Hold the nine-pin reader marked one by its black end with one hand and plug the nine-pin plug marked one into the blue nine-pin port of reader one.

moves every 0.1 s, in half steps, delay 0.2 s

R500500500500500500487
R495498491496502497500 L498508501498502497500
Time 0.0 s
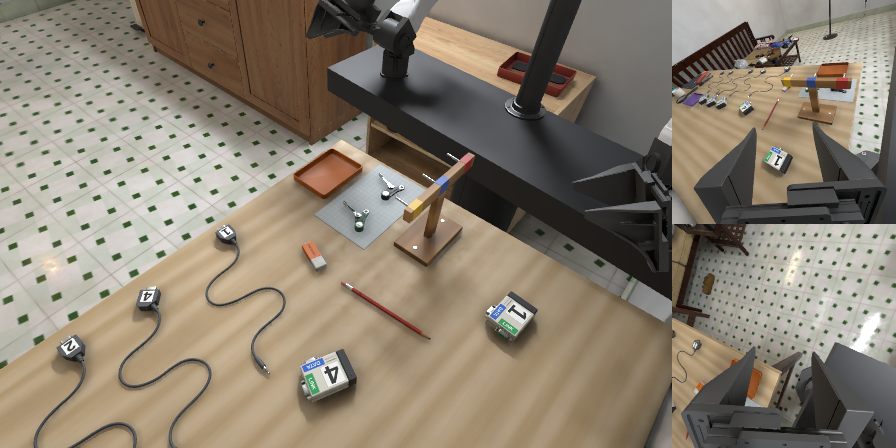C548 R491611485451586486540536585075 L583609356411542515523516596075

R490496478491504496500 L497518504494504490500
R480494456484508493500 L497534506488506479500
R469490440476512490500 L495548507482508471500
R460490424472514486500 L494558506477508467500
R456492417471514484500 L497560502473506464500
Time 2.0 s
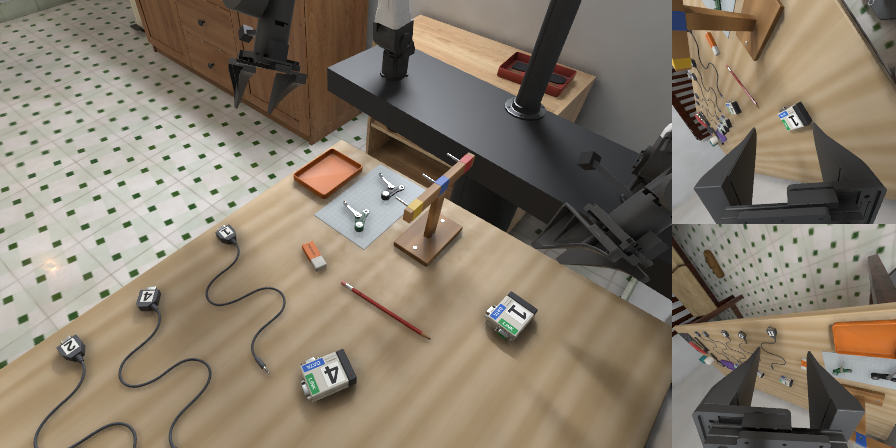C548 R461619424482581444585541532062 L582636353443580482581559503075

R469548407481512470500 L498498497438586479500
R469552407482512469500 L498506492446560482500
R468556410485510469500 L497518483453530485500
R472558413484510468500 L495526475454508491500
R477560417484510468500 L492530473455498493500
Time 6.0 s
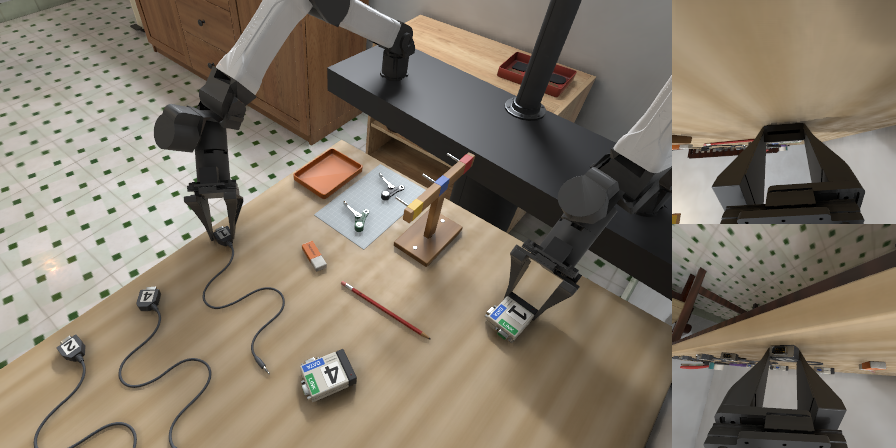C548 R448656380510563423598505517035 L576661342449570449570499428049

R538478522506480499500
R556478531505468502500
R566482536502460503500
R569490537499456503500
R573500540498456501500
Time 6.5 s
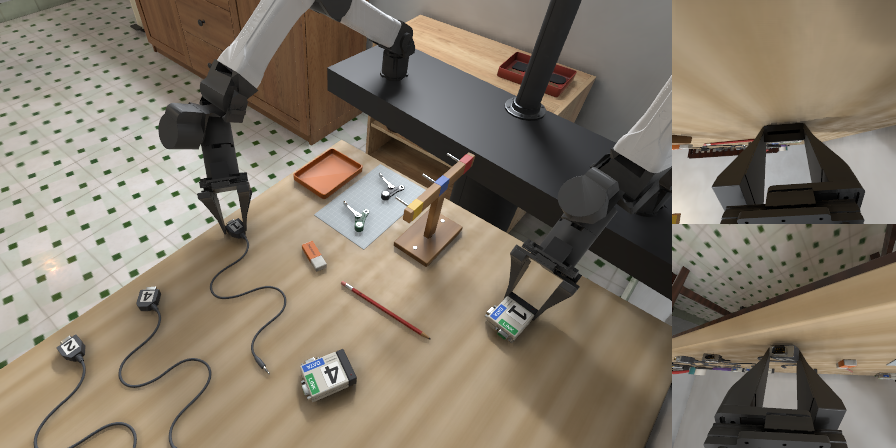C548 R455655384520566428596503529035 L576661342449570449570499428049

R571510541497458499500
R557520532496468497500
R538524520496480497527
R527522515501490497500
hold
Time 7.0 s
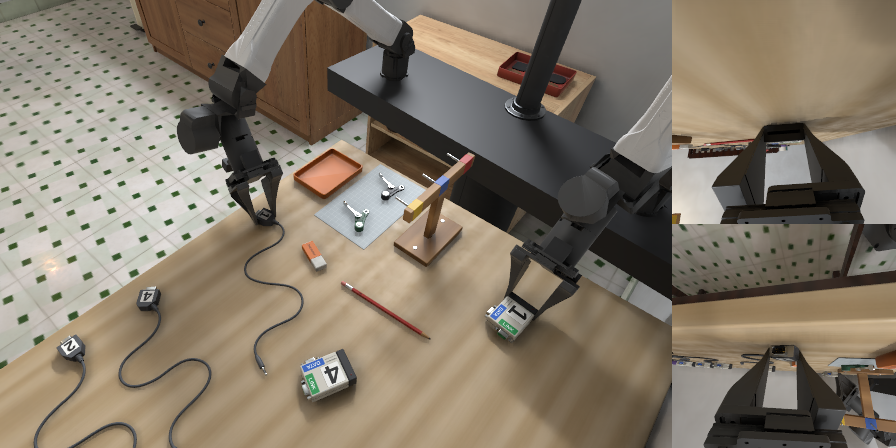C548 R468657391539564434583506555037 L576661342449570449570499428049

hold
hold
hold
R530504534
R527484540517498490500
R521472534520496498500
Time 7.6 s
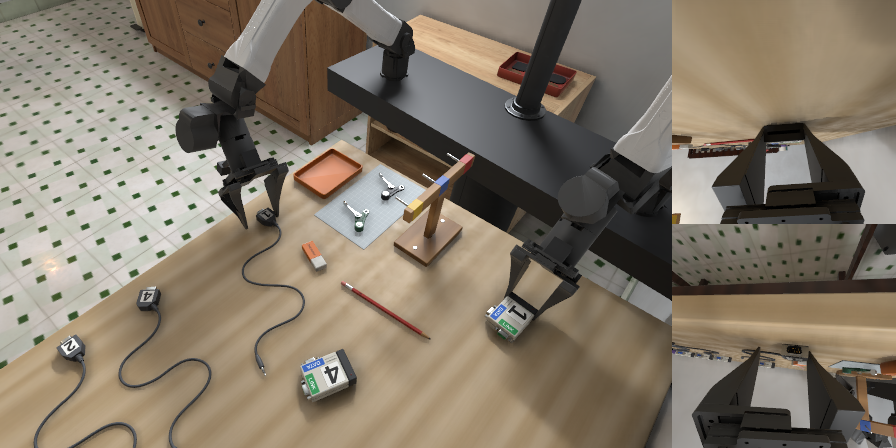C548 R466656390539562432582511557062 L576661342449570449570499428049

R512470521522492511500
R500474509523490521500
R496482497525488529488
R500488496526486531500
R500492496526486531500
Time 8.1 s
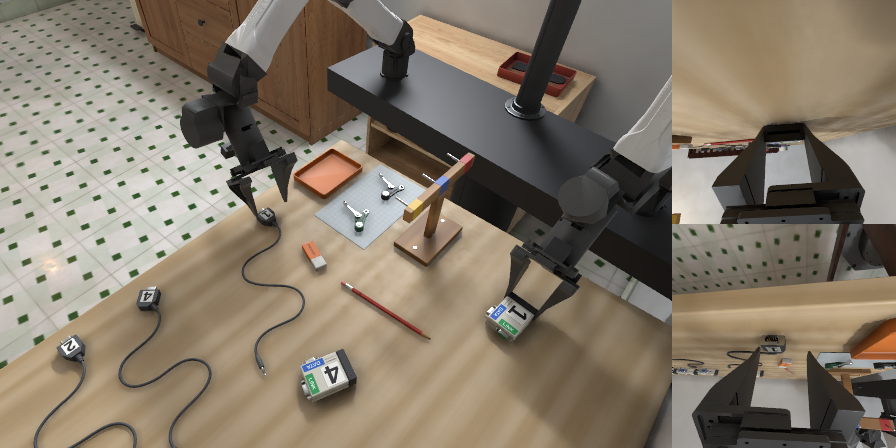C548 R470653396539574445579504561062 L576661342449570449570499428049

R501496497526484531500
R500500500526484531500
R503504501528484530500
R504506503528484530500
R503504501528482530500
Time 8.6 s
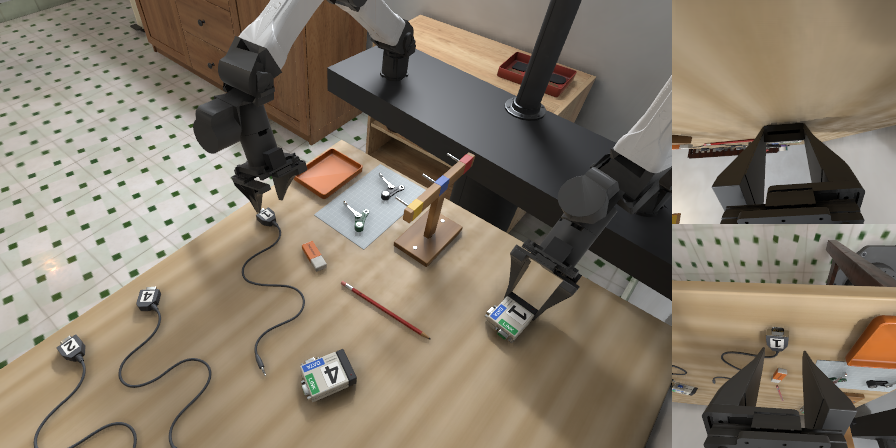C548 R470651395525590465570508571050 L576661342449570449570499428049

R501500502528482530500
R499496498526482531500
R497494499526482531500
R497492499525480529500
R497492499524480530500
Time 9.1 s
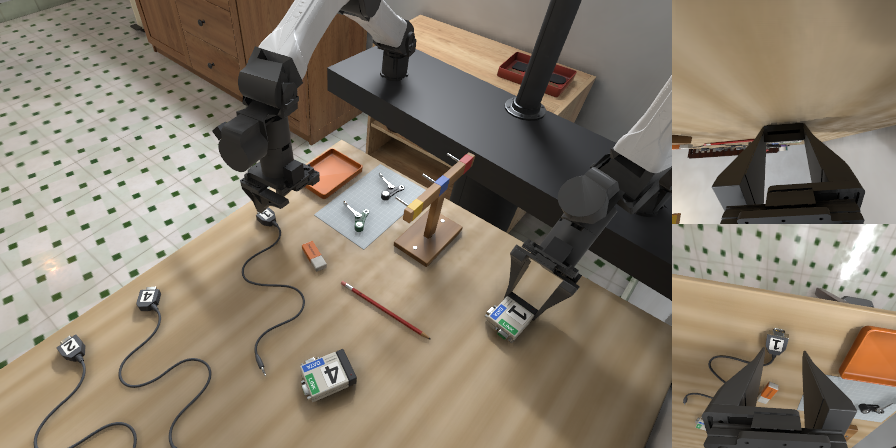C548 R470651395506599486559508580050 L576661342449570449570499428049

R499492498524480530500
R501490497524482530500
R503494496523482529500
R501496497519484526500
R501500497515488519500
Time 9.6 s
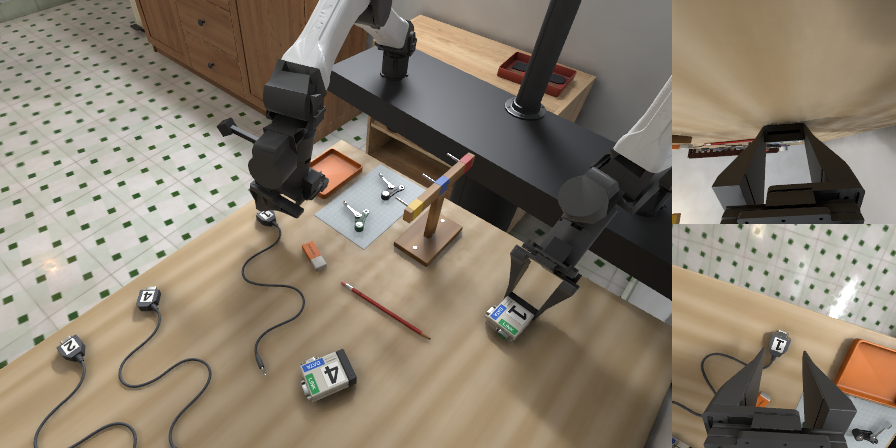C548 R470649395484599503546505589050 L576661342449570449570499428049

R499502498512490514500
R499504498507494508500
hold
hold
hold
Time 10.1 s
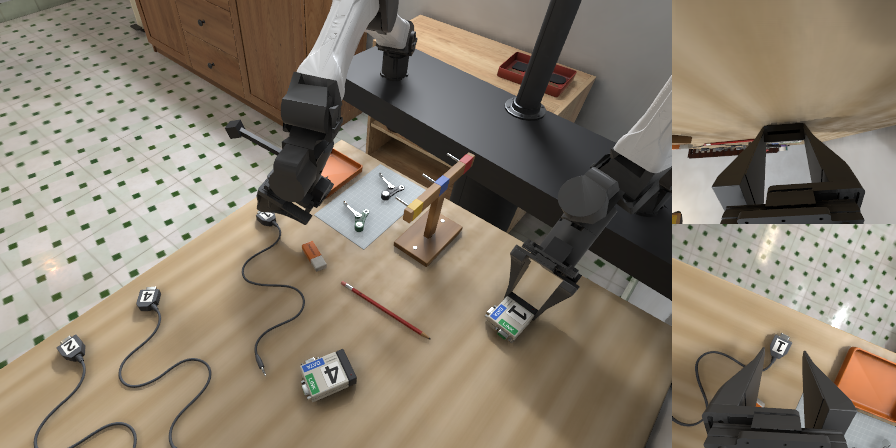C548 R469648395472595510539502592050 L576661342449570449570499428049

R500522500501512502500
R496536497499524503500
R493548495495530503500
R493552495495528503500
R496548500
R495542503501508502500
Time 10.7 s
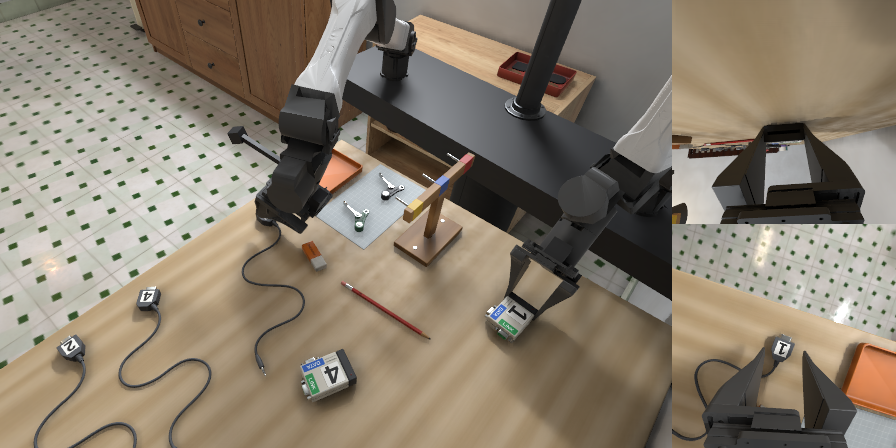C548 R469653394472595511549504587050 L576661342449570449570499428049

R493530504
R493520504
R493520504500502500460
R493520504500502500460
R493518504500502500460
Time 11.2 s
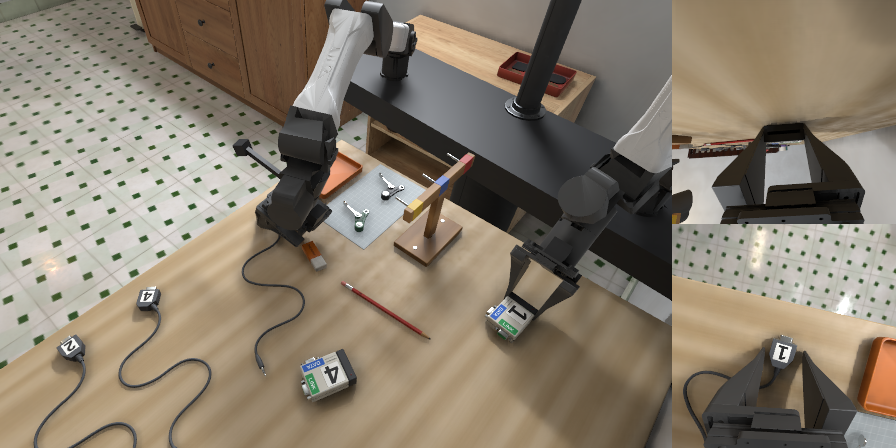C548 R468659394472595513555505584051 L576661342449570449570499428049

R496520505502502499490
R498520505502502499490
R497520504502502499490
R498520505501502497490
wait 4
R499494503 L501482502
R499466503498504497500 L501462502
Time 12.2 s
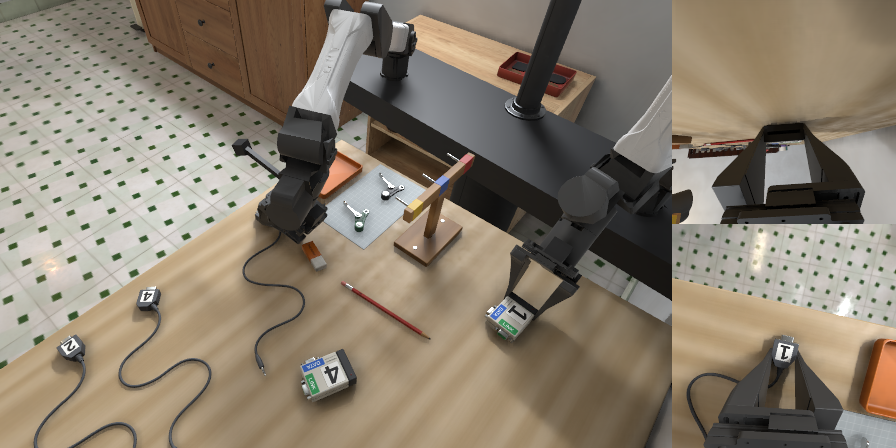C548 R468659394471595513555506583031 L576661342449570449570499428049

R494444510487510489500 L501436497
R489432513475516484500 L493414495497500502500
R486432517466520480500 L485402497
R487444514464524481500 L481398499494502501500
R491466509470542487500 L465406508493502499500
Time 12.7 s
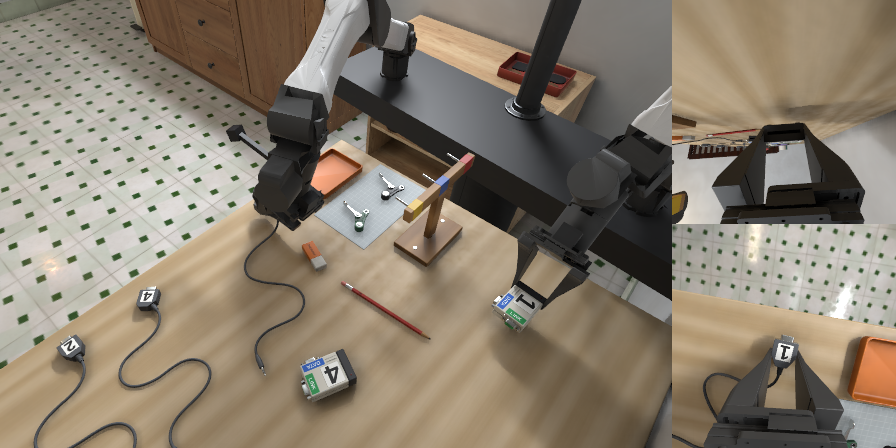C548 R467652396479597507560507579032 L577651343450571450569498428049

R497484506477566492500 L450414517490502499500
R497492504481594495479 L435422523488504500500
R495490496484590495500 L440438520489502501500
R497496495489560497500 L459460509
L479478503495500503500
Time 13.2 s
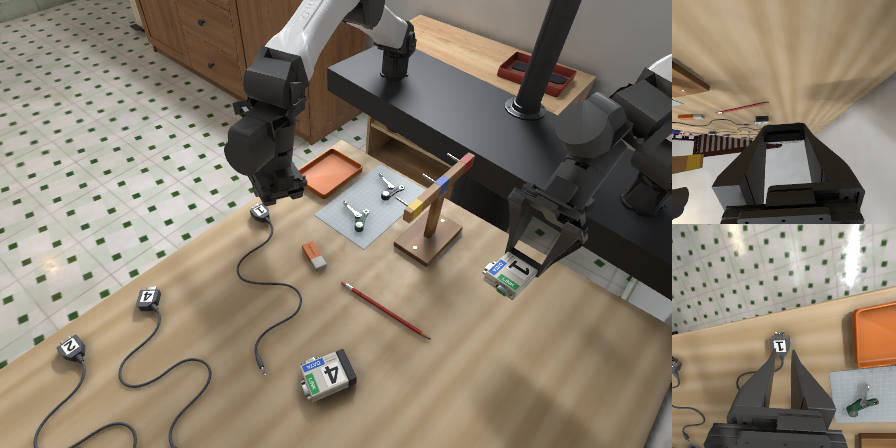C548 R466646398486599495589515544021 L569634346450569448567493426049

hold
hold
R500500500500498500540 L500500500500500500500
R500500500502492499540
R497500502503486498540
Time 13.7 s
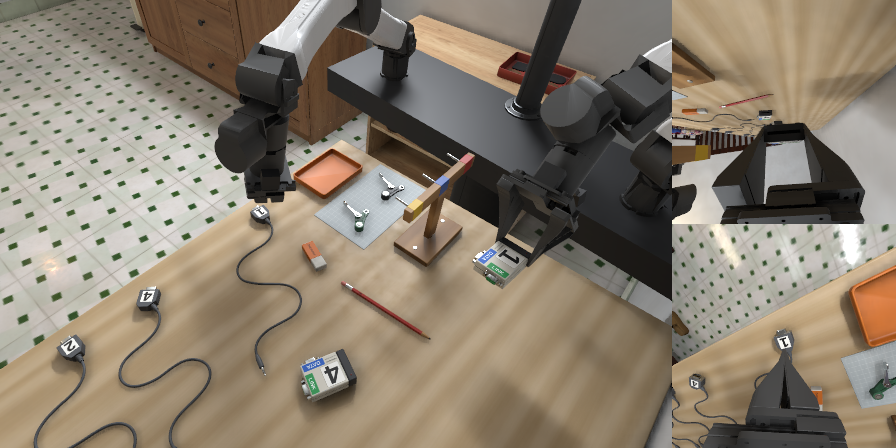C548 R466645397486599494595516527000 L566631347450568446567491426049

R496500500505478497527
R496498497507470496500
R494498497509466495500
R495502496508462493500
R494508497508462493500
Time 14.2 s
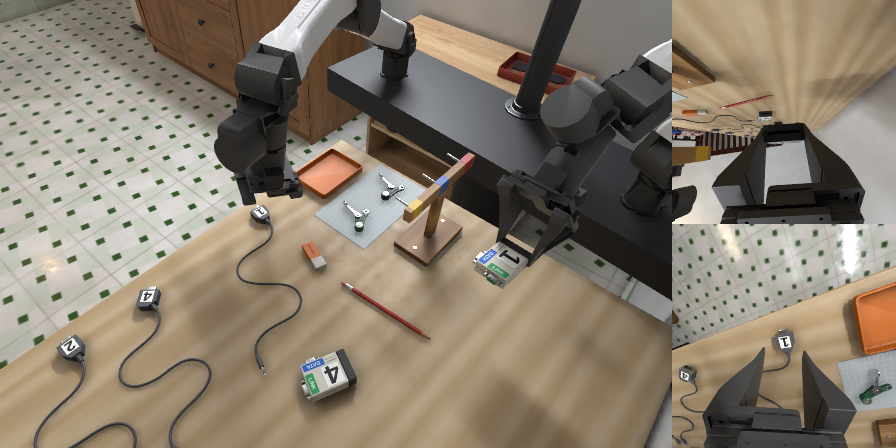C548 R465645397488599495590513541050 L566631347450568447567491426049

R500516496508462493500
R499526498506470494500
R497532502504480495500
R501526502
R501518502
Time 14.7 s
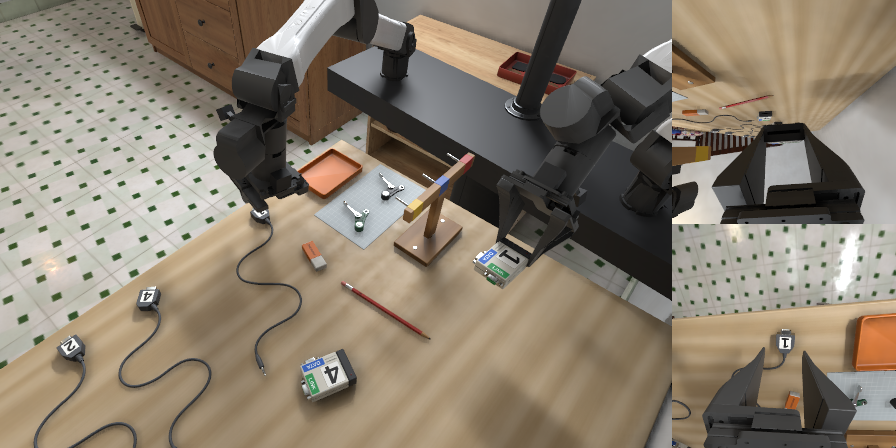C548 R464647396493600497577508563050 L566631347450568447567491426049

hold
R501510502
R501512502
R497524504
R496540505
R497550502
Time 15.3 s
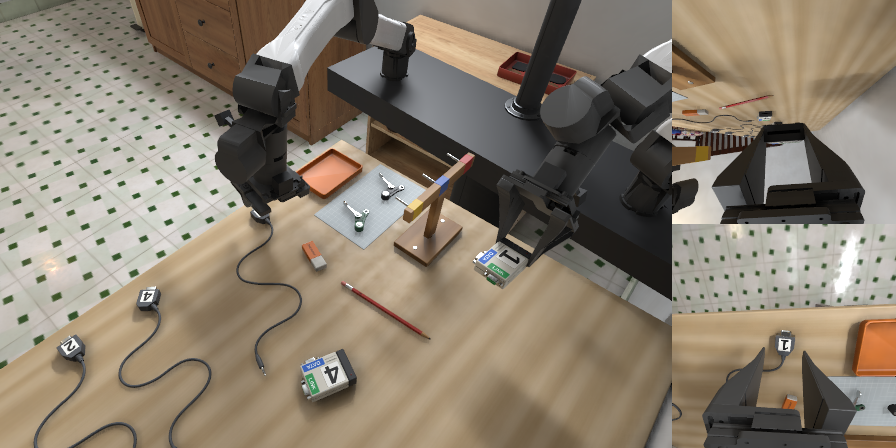C548 R464648396493600497575507566050 L566631347450568447567491426049

R497554502
R497548502
R499538503
R499528503501500497500
R499522503
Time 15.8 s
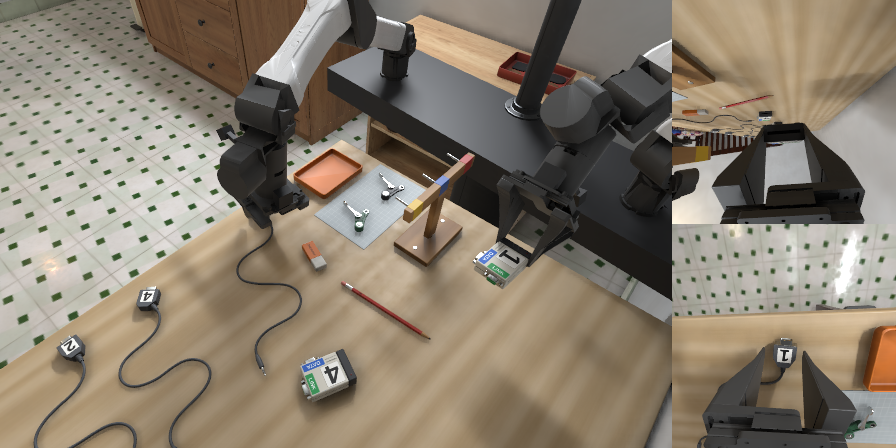C548 R464657396493600497575507566050 L566631347450568447567491426049

hold
hold
R499516503502500499460
R499516503502500499460
R497514502500500500460
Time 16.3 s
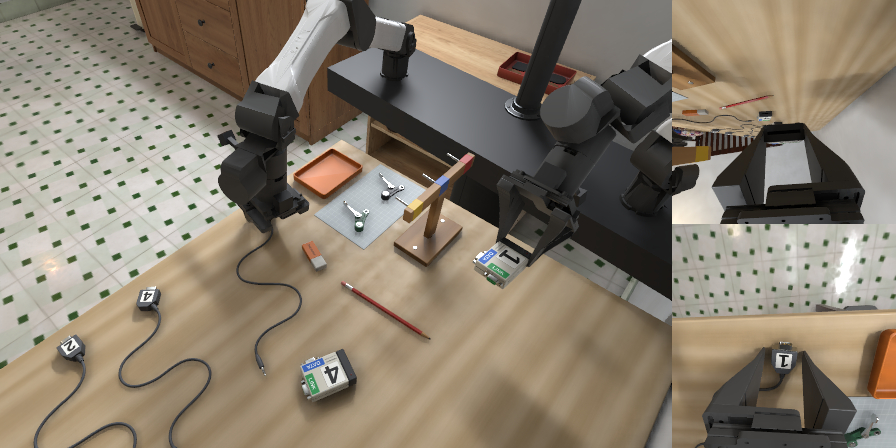C548 R464659396494600498575506566050 L566631347450568447567491426049

R496514497500498500490
R495516498500500500490
R495514498500500500490
hold
hold
hold
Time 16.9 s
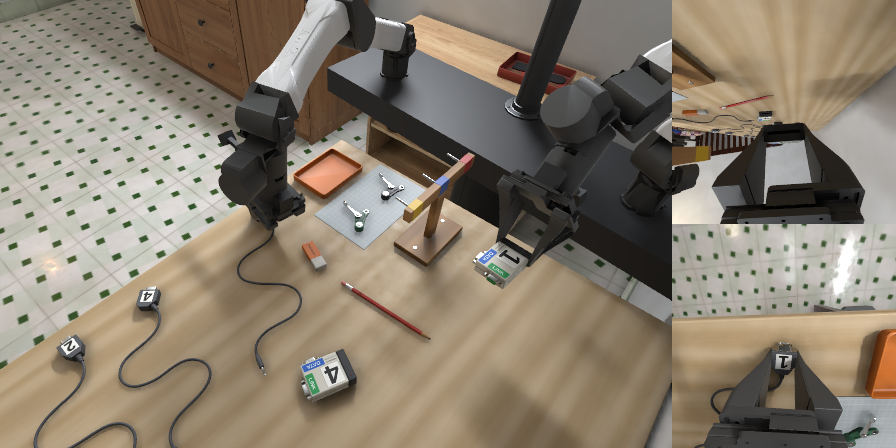C548 R464659397495600499575505566030 L566631347450568447567491426049

hold
R500506500500498500500
R506498503500494500500
R519492514502488499500
R536490523503482496500
R549494526503478496500
R549502523499478498500
R536510515
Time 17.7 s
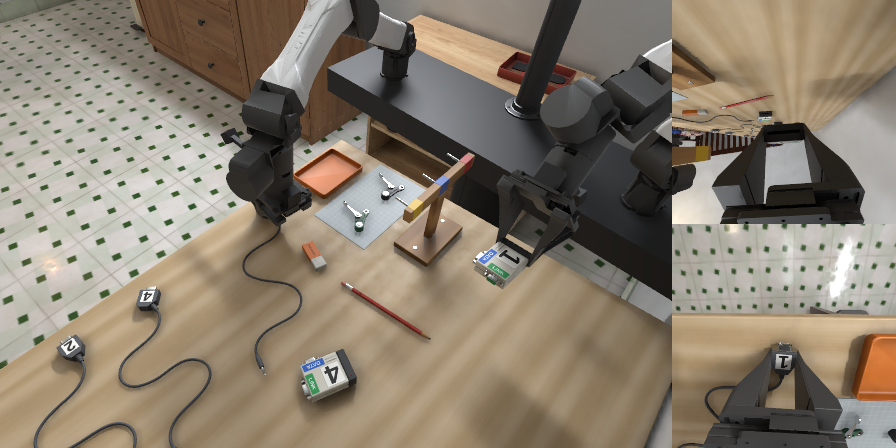C548 R468659399496600500570503571030 L566631347450568447567491426049

R521516509500492500518
R510518506
hold
hold
hold
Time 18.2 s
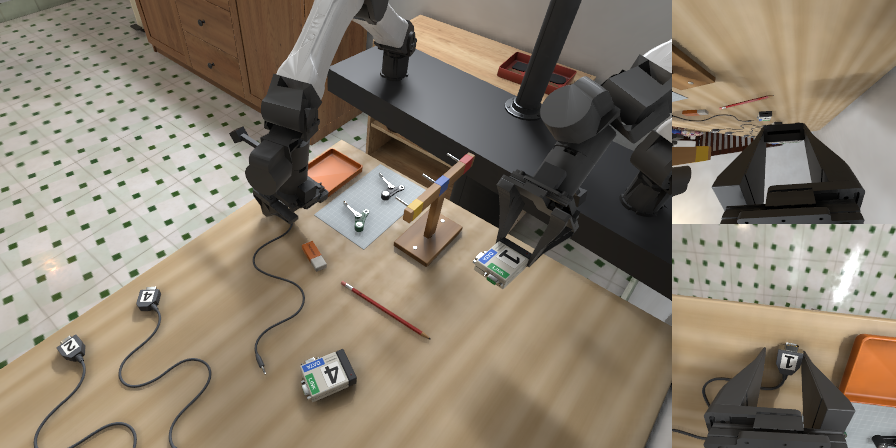C548 R472659400493600497564506577048 L566631347450568447567491426049

hold
R518510515511502499500
R517504514518504504500
R514502508524508510500
R503498498526510518500
R500496496525512520500
R500496496523510521500
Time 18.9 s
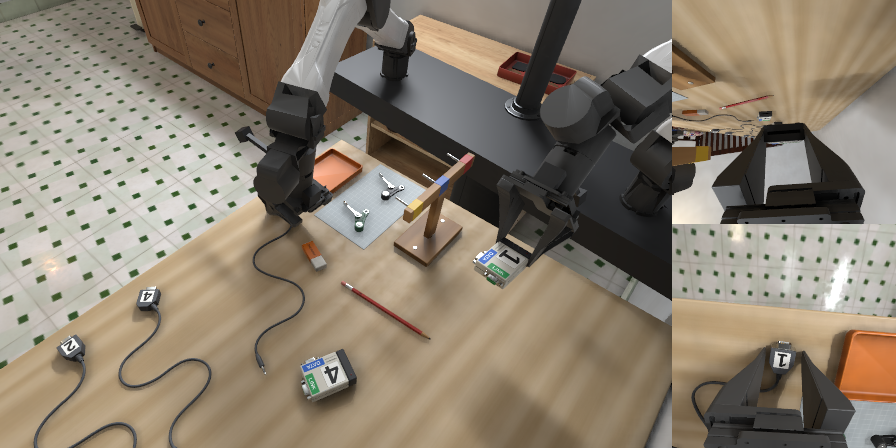C548 R473660402490599507566501575048 L566631347450568447567491426049

R501498497515508515500
R502500499508504507500
hold
hold
R502512503504500503500
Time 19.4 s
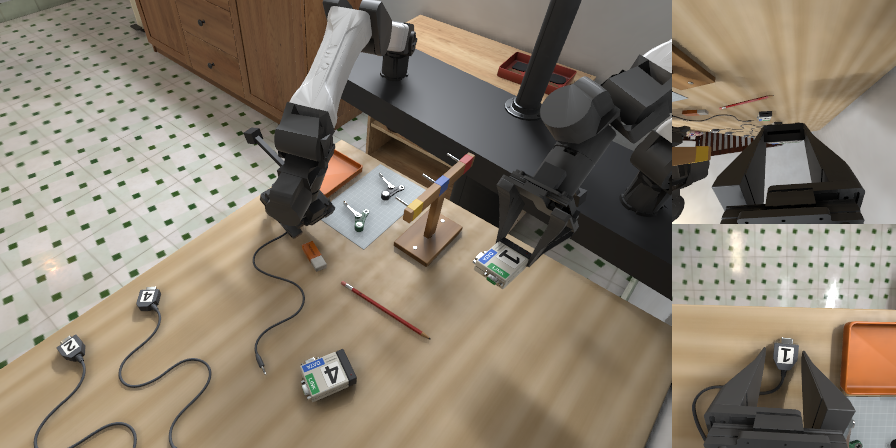C548 R473659401480596520570500571048 L566631347450568447567491426049

R501518506
R502520508505500502500
R504516507
R504516507
hold
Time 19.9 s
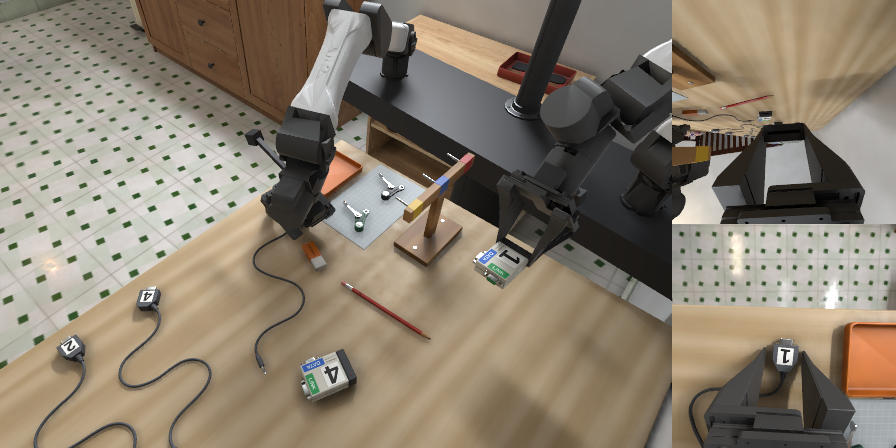C548 R473659401479595521570500571048 L566631347450568447567491426049

R504516507503502498460
R504516507503502498460
R506516503502500499460
R502516499500500500490
R500516500500500500490
R503516498500500500490
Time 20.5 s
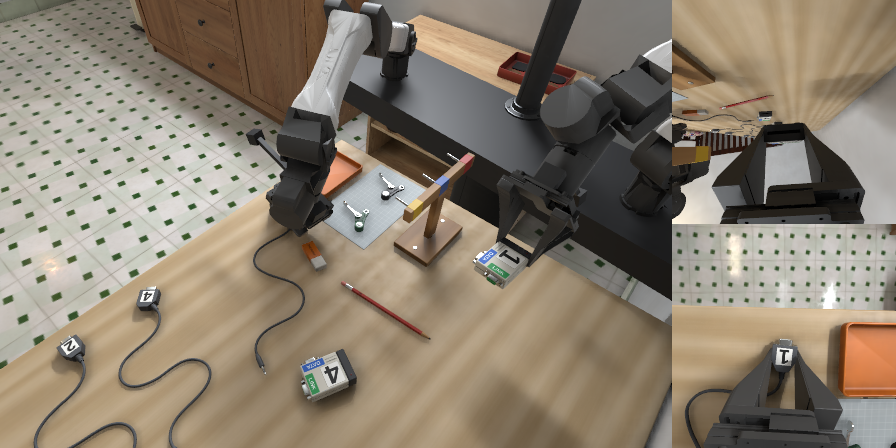C548 R474660402479595522571499571030 L566631347450568447567491426049

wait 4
R502492499 L488496502
R502468499496502497500 L477494504498502501500
R497448499487510493500 L458484507496502500500
R494436497475520489500 L444472511495502503500
R487438498467526486500 L433464512493502504500
R484452500464528485500 L432462513493502504500
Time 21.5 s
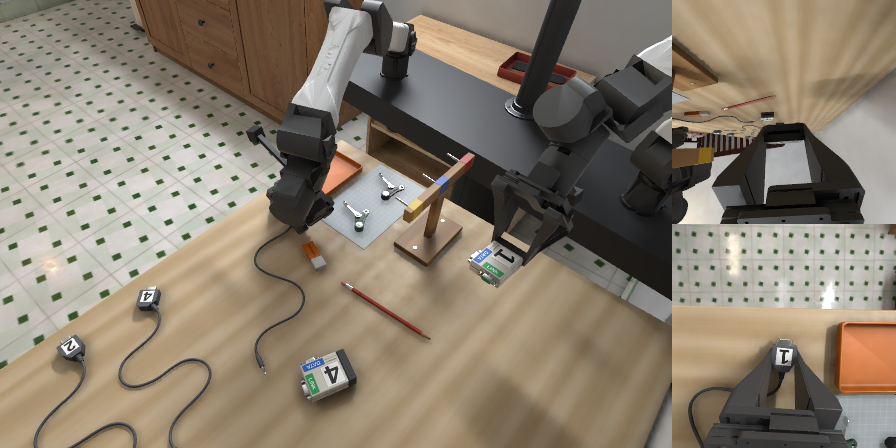C548 R474657403481596522572498570030 L564631348451569447566490426049

R486466499466528485500 L434462514493502504500
R487476498468532484500 L434462514493502504500
R491486500475548489500 L434462514491502505500
R496490500484570493500 L433462515491500505500
R498492501491596496500 L434462514491500505500
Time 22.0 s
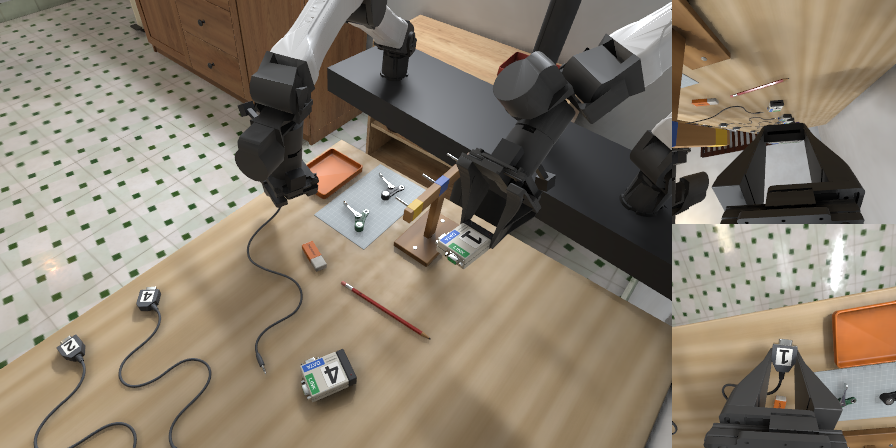C548 R471648402495600500585505553030 L551625351449567445564487425049

R495492496494616497500 L434464514492500507500
R495496496494628494500 L432468513490500508500
R499502498495632491500 L431472516490500506500
R501504502495632491500 L430476518488500507500
R501504502497632490500 L431478520488502507500
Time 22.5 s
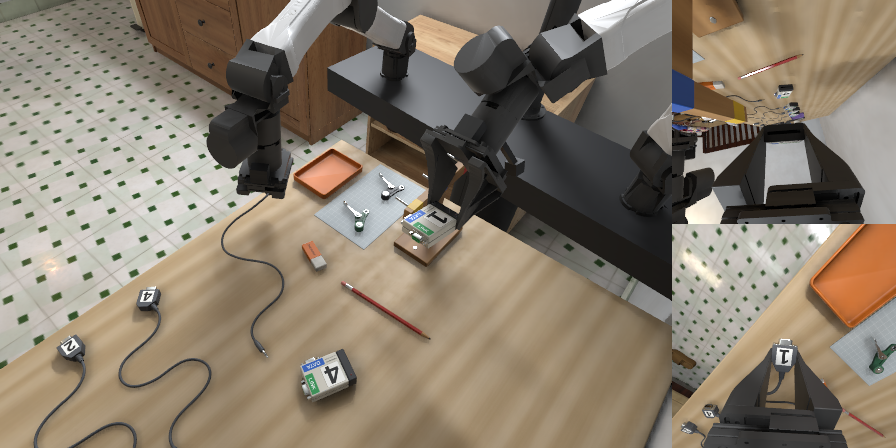C548 R471646402496600494599503485030 L538619355447562442564484425049

R501504502497632490500 L434478521488500507500
R501502502497630490500 L434476521487500510500
R502500503496618493500 L434476521487500510500
R497494499494600494500 L433478524487500510500
R492484493486572492500 L430480523484500509500
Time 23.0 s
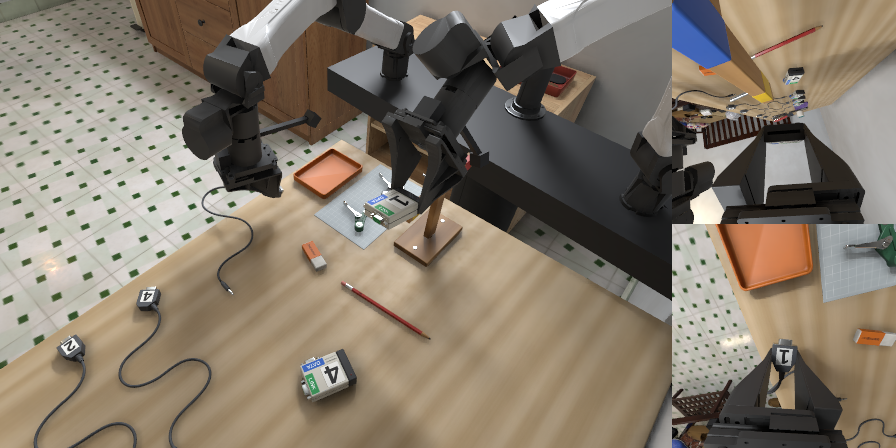C548 R471647402497600495541496409030 L525615359445556438564480426049

R485478490474550487500 L430480526484500509500
R481474486466536485500 L430484526483500510500
R478472485463530484500 L429486524484500511500
R479470482463528484500 L428492522484500511500
R479466482463526484500 L429496521484500511500
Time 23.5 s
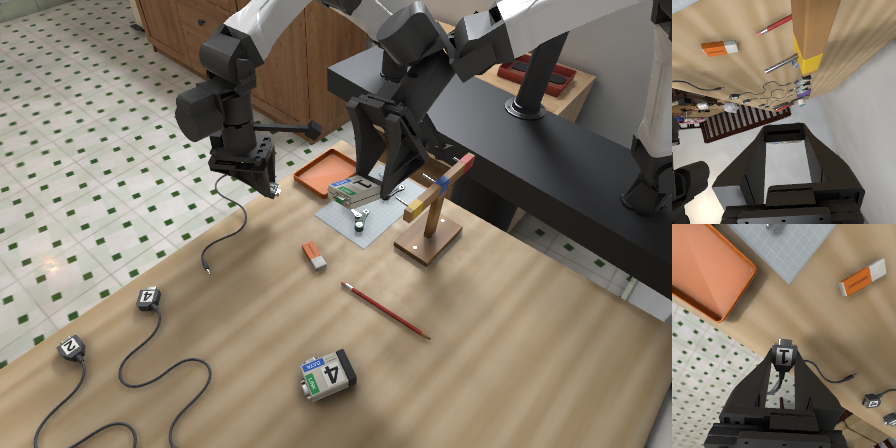C548 R469646401502599484488484402030 L512613364443548433564474427049

R479462482463526484500 L429500521484500511500
R474460482463526484500 L432502522483500510500
R471456484462526482500 L434508525483500510500
R468454484462526482500 L437514526483500510500
R468450484462524480500 L441524526485500511500
